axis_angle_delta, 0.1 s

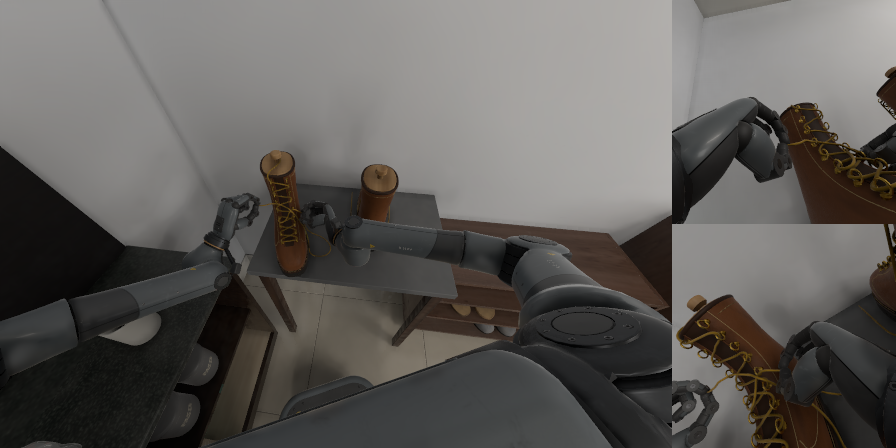R 614 -45 116, 49 85 -18, 86 -51 -5, 0, tips 17 39 108, 24 51 109, 6 44 68, -13 41 61. L 636 73 173, 62 -75 -23, -26 8 -96, 0, tips 17 -39 107, 24 -50 109, 6 -44 66, -13 -42 58. Base. Camera 125 -21 629, 62 -17 -76, -27 -96 0

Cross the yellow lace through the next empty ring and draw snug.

right position: -0.3 0.0 0.3; thumb: 0.1 0.3 -0.1; index: 0.0 -0.3 -0.2; middle: 0.0 0.0 0.0; ring: 0.0 0.0 -0.1
left position: 0.0 0.0 0.0; thumb: 0.1 -0.4 -0.2; index: 0.0 0.4 -0.3; middle: 0.0 0.0 0.0; ring: 0.0 0.1 0.1
base: 0.0 0.0 0.0
